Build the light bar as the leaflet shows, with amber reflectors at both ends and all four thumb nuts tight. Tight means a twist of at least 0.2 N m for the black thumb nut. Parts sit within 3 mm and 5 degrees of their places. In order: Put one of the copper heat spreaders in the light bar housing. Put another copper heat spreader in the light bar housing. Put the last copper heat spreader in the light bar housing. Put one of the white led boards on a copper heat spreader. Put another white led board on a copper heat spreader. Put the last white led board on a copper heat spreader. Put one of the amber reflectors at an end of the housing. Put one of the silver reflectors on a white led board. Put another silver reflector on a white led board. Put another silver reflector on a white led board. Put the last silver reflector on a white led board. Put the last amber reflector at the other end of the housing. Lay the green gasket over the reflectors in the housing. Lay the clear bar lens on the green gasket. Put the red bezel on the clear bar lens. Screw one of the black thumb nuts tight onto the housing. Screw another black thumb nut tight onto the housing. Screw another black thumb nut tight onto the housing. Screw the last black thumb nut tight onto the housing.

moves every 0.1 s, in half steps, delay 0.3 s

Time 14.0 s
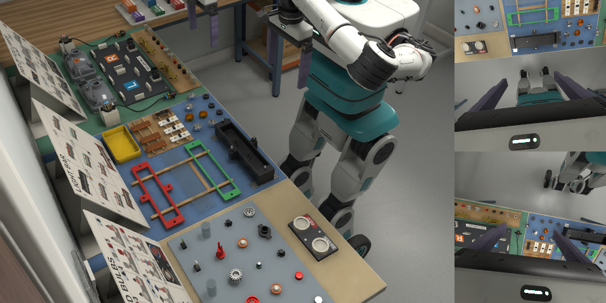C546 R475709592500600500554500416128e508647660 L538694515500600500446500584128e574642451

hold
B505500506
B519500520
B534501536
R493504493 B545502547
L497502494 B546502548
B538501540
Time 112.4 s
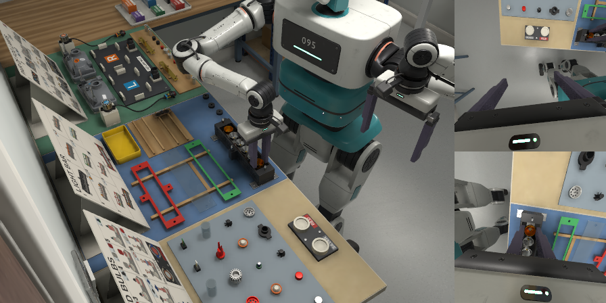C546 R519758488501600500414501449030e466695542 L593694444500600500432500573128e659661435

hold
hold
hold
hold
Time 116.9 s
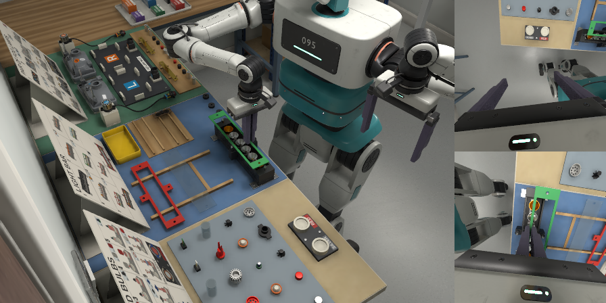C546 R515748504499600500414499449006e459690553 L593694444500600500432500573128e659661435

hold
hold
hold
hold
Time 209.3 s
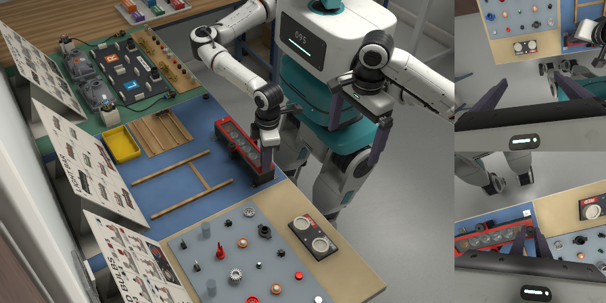C546 R523753481500600500492500400023e480685542 L571694443500600500449500586128e634661420

R500500500502612500500e504518500
R500500498502612500500
R500500498500612500500
R500500498500612500500
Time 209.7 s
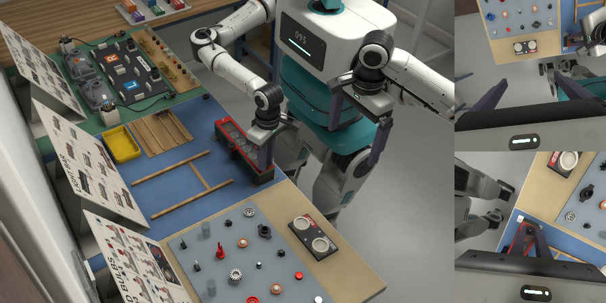C546 R523753481500600500420500440023e480687543 L571694443500600500449500586128e634661420

R500500498500612500500
R500500498500612500500
R500500498500612502500
R500500498500612502500
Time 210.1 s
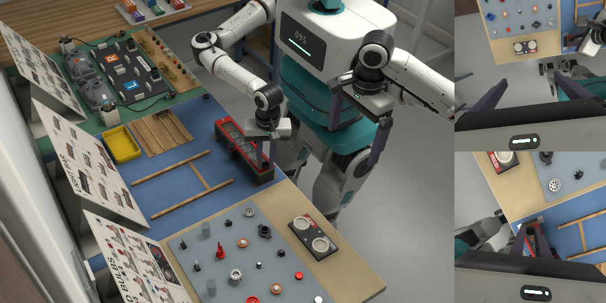C546 R523753481501600501402501520023e481690543 L571694443500600500449500586128e634661420

R500500498500612502500e506518499
R500500498500612500500
R500500498500612500500
R500500500500604500500
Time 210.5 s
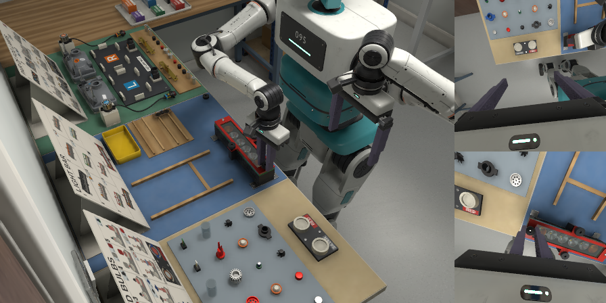C546 R524753481501600500450500587023e481693543 L571694443500600500449500586128e634661420

R500500500500564500500
R500500500500522500500
hold
hold
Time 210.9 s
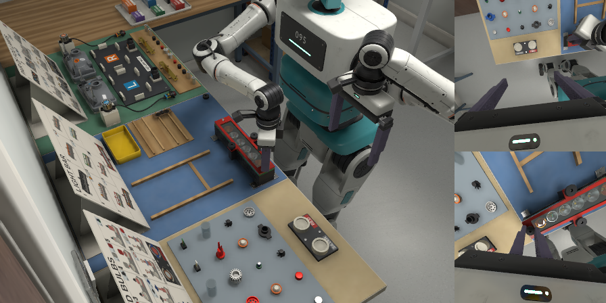C546 R524753481501600500526500597023e482696543 L571694443500600500449500586128e634661420

R500500500502500500510
R500500500502500500508
R500500500500500500500
hold
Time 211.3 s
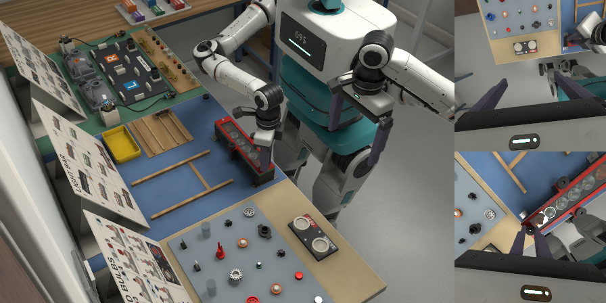C546 R524753481501600500530500596023e482696543 L571694443500600500449500586128e634661420

hold
R500500500
R500500500500492500500
R500500500500452500500
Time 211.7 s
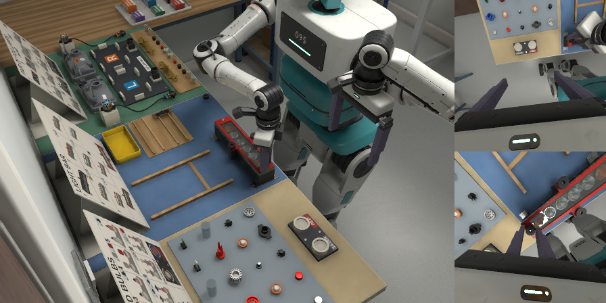C546 R524753481501600500530500595031e482696543 L571694443500600500449500586128e634661420

R500500500500410500500
R498500500500390500500
R500500500500388500500
R500500500500388500500e496488500
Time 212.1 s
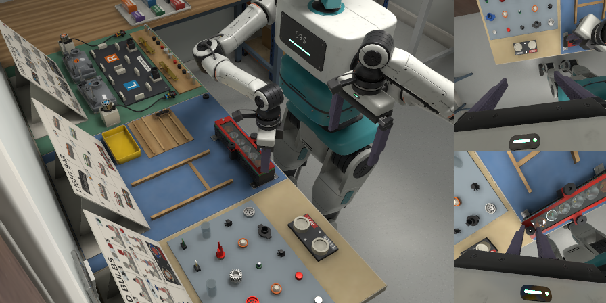C546 R524753481500600500495500600031e482695543 L571694443500600500449500586128e634661420

R500498500500386498500
R500500500500386498500
R500500500498386500500
R500500500498386500500
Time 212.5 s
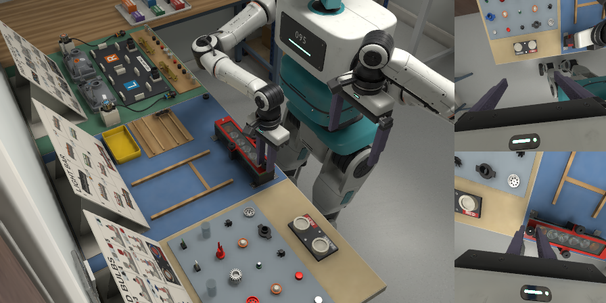C546 R524753481500600501421500562031e481691543 L571694443500600500449500586128e634661420

R500500500500388500500
R500500500500388500500
R500500500500386498500
R500500500500386498500
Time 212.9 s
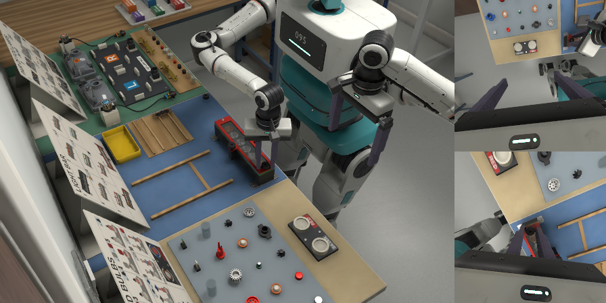C546 R523753481500600500402500481031e480688542 L571694443500600500449500586128e634661420

R500500498500388500500
R500500500500388500500
R500500500500386500500
R500500500500386500500e500498500
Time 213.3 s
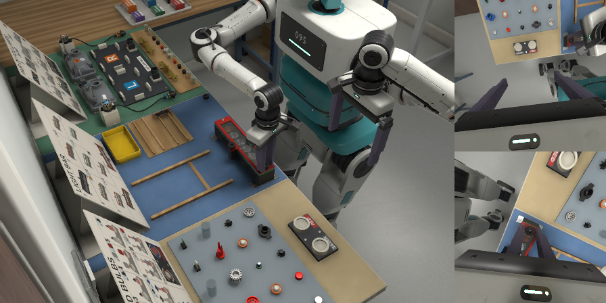C546 R523753481500600500450500413031e480685542 L571694443500600500449500586128e634661420

R500500500500386500500
R500500500500388500500
R500500500500388500500
R500500500500386500500
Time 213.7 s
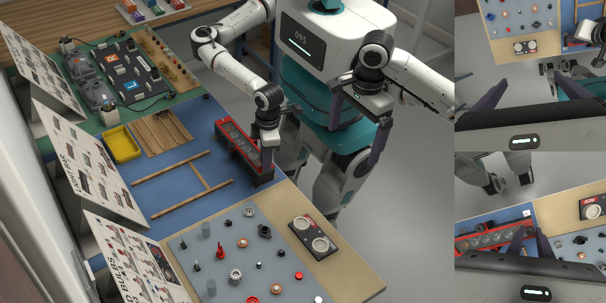C546 R523753481500600500533500406031e480684542 L571694443500600500449500586128e634661420

R500500500500394500484
R500500500500434500500
hold
hold
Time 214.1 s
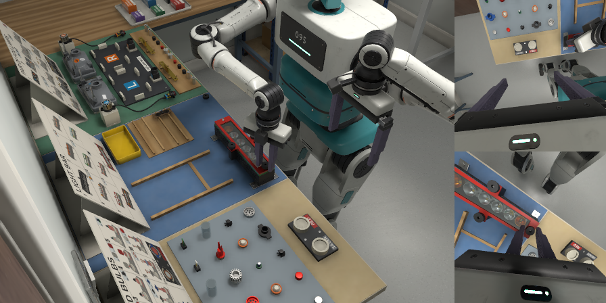C546 R523753481500600500592500461031e480682542 L571694443500600500449500586128e634661420

R500500500500508500500
R500500500500548500500
R500500500500590500500
R500500500500610500500
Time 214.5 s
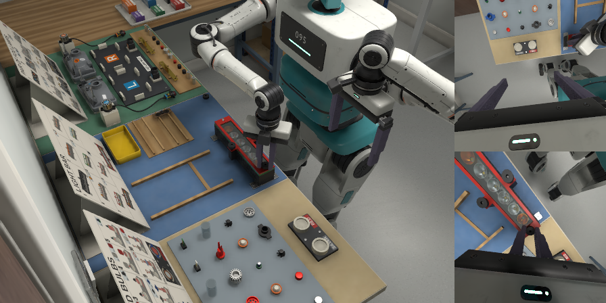C546 R523753481500600500595500468023e480682542 L571694443500600500449500586128e634661420

R500500500500612500500
R500500500500614500500e500514502
R500500500500614500500
R500500500500612500500
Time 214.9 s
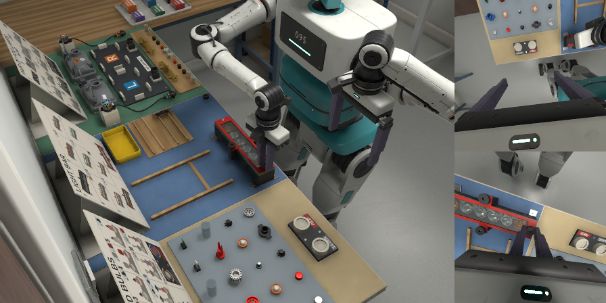C546 R523753481500600500548500412023e480683542 L571694443500600500449500586128e634661420

R500500500500612500500
R500500500500614500500
R500500500500614500500
R500500498500614500500
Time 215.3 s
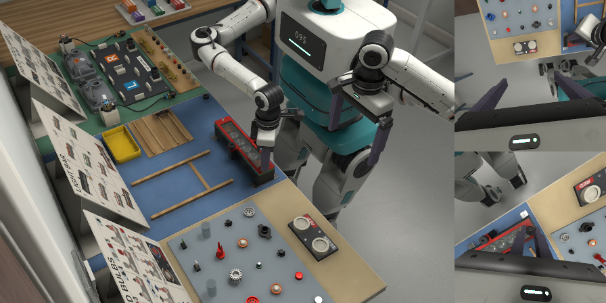C546 R523753481500600500465500406023e480685542 L571694443500600500449500586128e634661420

R500500498500614500500
R500500498500614500500e502518502
R500500498500614500500
R500500498500612500500
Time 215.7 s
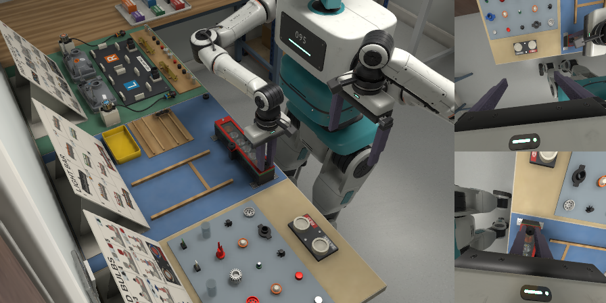C546 R523754481500600500406500466023e480687542 L571694443500600500449500586128e634661420

R500500498500612500500
R500500498500614500500
R500500498500614500500
R500500498500614502500
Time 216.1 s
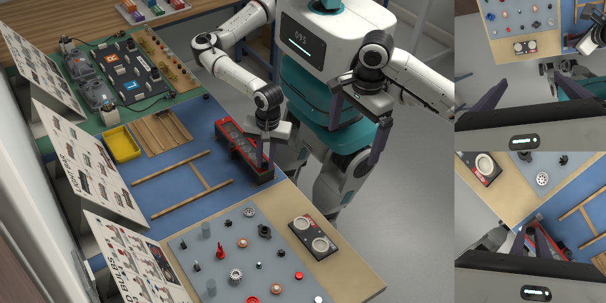C546 R524754481501600500412500548023e481691543 L571694443500600500449500586128e634661420

R498500498502614502500
R498500498502614500500e506520501
R498500498500606500500
R498500500500566500500
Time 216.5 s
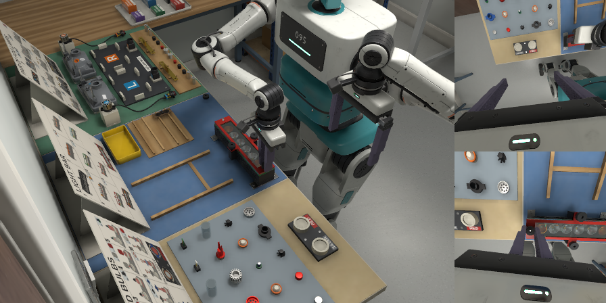C546 R524754481500600500479500598023e481694543 L571694443500600500449500586128e634661420

hold
hold
hold
R498500500500500500510
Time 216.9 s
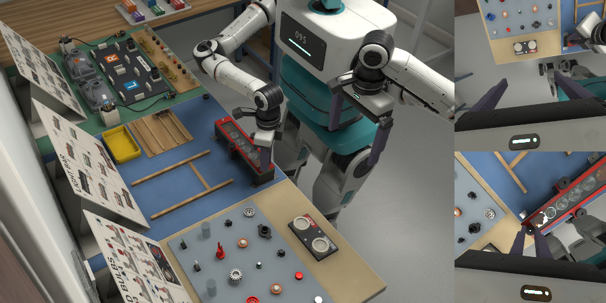C546 R524754481501600500529500596023e482696543 L571694443500600500449500586128e634661420

R498500500500500500508
hold
R500500500
R502500500500474500500
R502500500500428500500
R500500500500398500500
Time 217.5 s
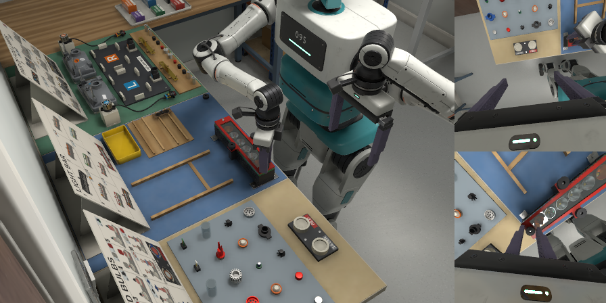C546 R523754481501600500530500596033e482696543 L571694443500600500449500586128e634661420

R500500500500388500500
R500500500500386500500
R500498500500386500500
R500498500500388500500e498492500
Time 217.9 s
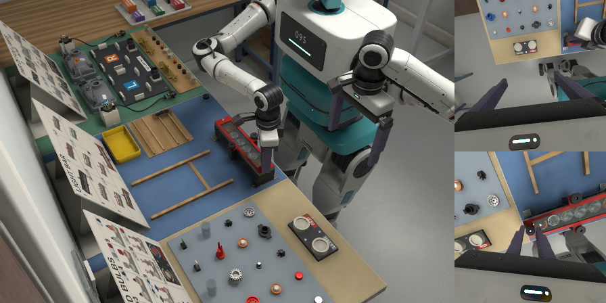C546 R523754481501600500474500597031e481693543 L571694443500600500449500586128e634661420

R500500500498388498500
R500500500500386498500
R500500500500386500500
R502500500500388500500
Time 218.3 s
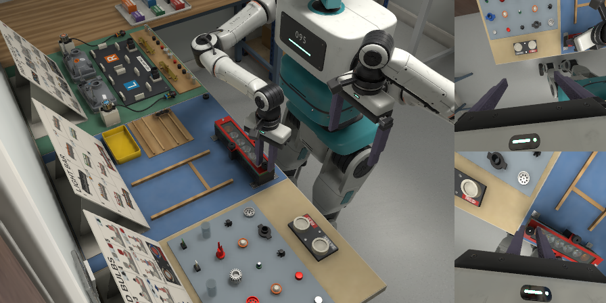C546 R523753481500600501410500544031e481690543 L571694443500600500449500586128e634661420

R500500500500388500500
R500500500500386498500
R500500500500386498500
R500500500500386500500
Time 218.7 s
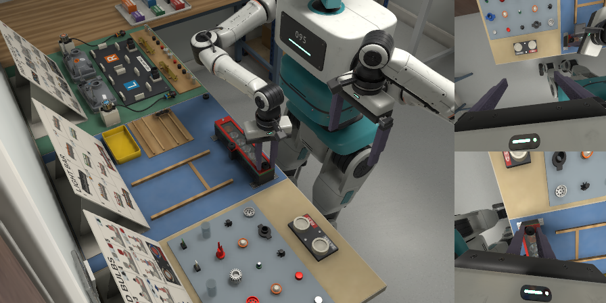C546 R523754481500600500408500461031e480687542 L571694443500600500449500586128e634661420

R500500500500386500500
R500500500500388498500
R500500500500388498500
R500500500500386500500
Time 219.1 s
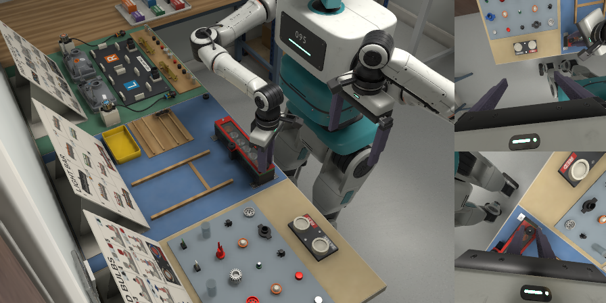C546 R523753481500600500470500405031e480684542 L571694443500600500449500586128e634661420

R500500500500386500500
R500500500500388500500
R500500500500388500500
R500500500500412500484
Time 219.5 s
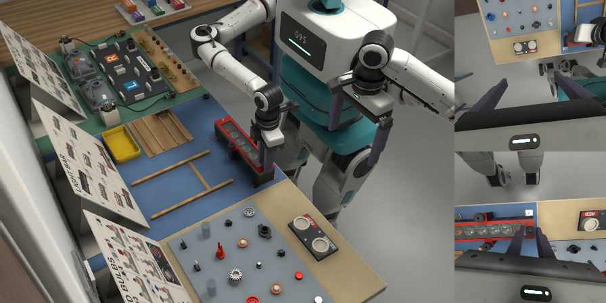C546 R523754481500600500553500415031e480682542 L571694443500600500449500586128e634661420

R500500500500458500500
hold
R500500500500500500500
hold
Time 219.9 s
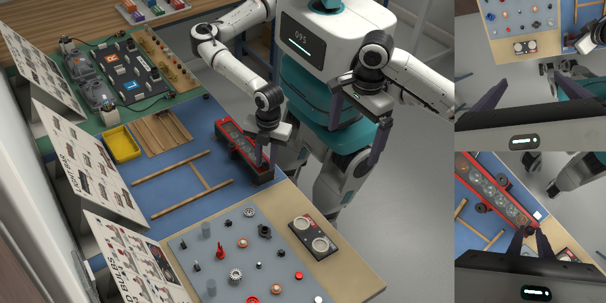C546 R523754481500600501595500469031e480681542 L571694443500600500449500586128e634661420

hold
R500500500500526500500e498512504
R500500500500570500500
R500500500500602500500
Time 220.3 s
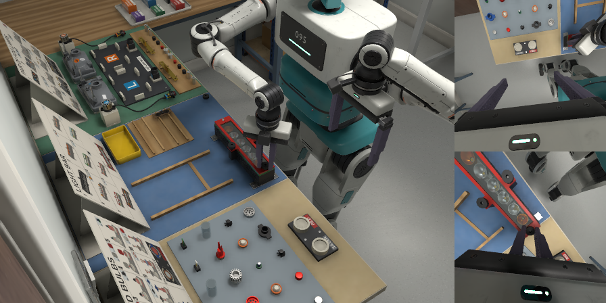C546 R523754481500600501595500470023e480681542 L571694443500600500449500586128e634661420

R500500500500612500500
R500500500500612500500
R500500500500612500500
R500500500500614500500
